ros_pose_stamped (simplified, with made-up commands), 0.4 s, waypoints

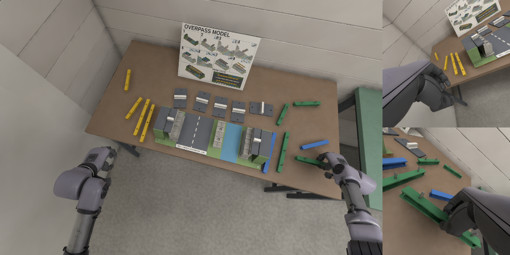R 367 -646 48, 0 0 -100, 97 -24 0, 8, tips 14 34 124, 21 57 125, 5 56 126, -11 40 63, -27 38 57. L 350 329 206, 0 0 -100, -100 0 0, 24, tips 15 -27 124, 22 -66 125, 5 -66 125, -11 -40 66, -27 -38 59. Base. Head 0 69. Camera 216 0 935, 36 0 -93, 0 -100 0
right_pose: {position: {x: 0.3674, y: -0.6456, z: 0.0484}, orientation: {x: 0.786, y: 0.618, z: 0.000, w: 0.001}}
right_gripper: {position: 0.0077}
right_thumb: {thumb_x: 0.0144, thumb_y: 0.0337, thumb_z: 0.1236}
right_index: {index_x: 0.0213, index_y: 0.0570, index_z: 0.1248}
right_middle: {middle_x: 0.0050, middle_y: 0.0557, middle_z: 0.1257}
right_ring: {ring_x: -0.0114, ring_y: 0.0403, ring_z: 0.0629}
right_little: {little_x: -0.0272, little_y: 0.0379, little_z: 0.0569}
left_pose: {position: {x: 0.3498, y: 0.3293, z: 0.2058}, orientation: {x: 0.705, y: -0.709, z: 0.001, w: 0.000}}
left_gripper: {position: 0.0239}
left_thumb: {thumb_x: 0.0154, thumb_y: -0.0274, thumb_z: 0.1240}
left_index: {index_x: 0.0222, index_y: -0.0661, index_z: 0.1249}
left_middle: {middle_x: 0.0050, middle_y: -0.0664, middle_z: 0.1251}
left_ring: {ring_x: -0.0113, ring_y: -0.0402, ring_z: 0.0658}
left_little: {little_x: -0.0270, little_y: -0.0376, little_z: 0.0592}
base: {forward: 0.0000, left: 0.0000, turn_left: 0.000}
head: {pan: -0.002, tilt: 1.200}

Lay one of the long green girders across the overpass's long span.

right_pose: {position: {x: 0.3792, y: -0.6043, z: 0.1304}, orientation: {x: 0.789, y: 0.615, z: 0.007, w: 0.010}}
right_gripper: {position: 0.0000}
right_thumb: {thumb_x: 0.0174, thumb_y: 0.0526, thumb_z: 0.1166}
right_index: {index_x: 0.0203, index_y: 0.0465, index_z: 0.1210}
right_middle: {middle_x: 0.0050, middle_y: 0.0450, middle_z: 0.1202}
right_ring: {ring_x: -0.0114, ring_y: 0.0404, ring_z: 0.0593}
right_little: {little_x: -0.0271, little_y: 0.0379, little_z: 0.0550}
left_pose: {position: {x: 0.3501, y: 0.3289, z: 0.2058}, orientation: {x: 0.705, y: -0.709, z: 0.002, w: 0.000}}
left_thumb: {thumb_x: 0.0151, thumb_y: -0.0267, thumb_z: 0.1239}
left_index: {index_x: 0.0224, index_y: -0.0665, index_z: 0.1250}
left_ring: {ring_x: -0.0116, ring_y: -0.0403, ring_z: 0.0651}
left_little: {little_x: -0.0275, little_y: -0.0383, little_z: 0.0591}
base: {forward: 0.0002, left: -0.0001, turn_left: 0.000}
head: {pan: -0.004, tilt: 1.200}
